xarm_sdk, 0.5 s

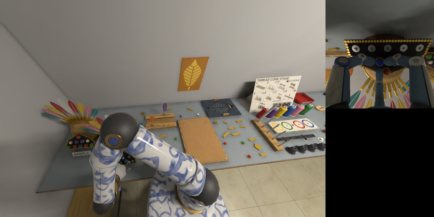R 254 359 924, 79 1 -61, 31 86 41, 24, tips 0 -21 132, 17 10 132, -18 9 132. Base. Camera 18 143 1609, 67 -7 -74, -11 -99 0
arm.set_servo_cartesian([254.1, 358.8, 924.4, 146.4, 42.9, 136.1])
arm.set_gripper_position(146)
arm.move_thumb(0.0, -20.6, 131.5)
arm.move_index(17.4, 9.6, 131.6)
arm.move_middle(-17.8, 9.4, 131.7)
base.move(0.0, 0.0, 0.0)

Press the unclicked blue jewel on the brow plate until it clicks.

arm.set_servo_cartesian([251.1, 359.3, 926.2, 146.5, 42.9, 136.1])
arm.set_gripper_position(104)
arm.move_thumb(0.0, -16.1, 132.2)
arm.move_index(14.1, 8.2, 132.2)
arm.move_middle(-14.4, 8.1, 132.4)
base.move(0.1, 0.0, 0.0)
